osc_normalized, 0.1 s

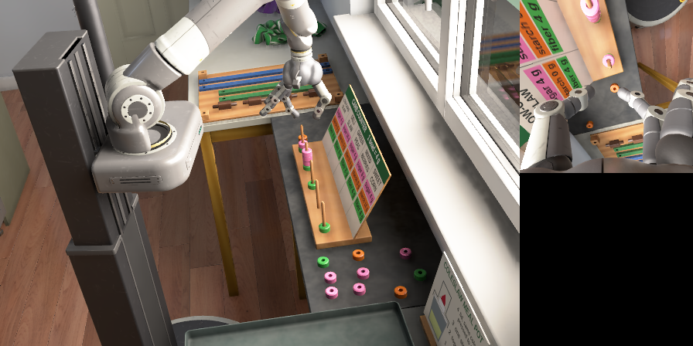R 395 449 132, 0 -1 -100, -98 20 0, 40, tips 0 -33 176, 30 122 160, 0 30 178, -30 125 156. Camera 531 -1227 1083, -14 81 -56, 99 10 -11

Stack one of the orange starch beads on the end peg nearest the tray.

[-0.028, 0.076, -0.098, -0.006, 0.008, 0.066, 0.48, 0.000, 0.000, 0.000, 0.000, 0.000, 0.000, 0.000, 0.000, 0.000, 0.000, 0.000, 0.000]
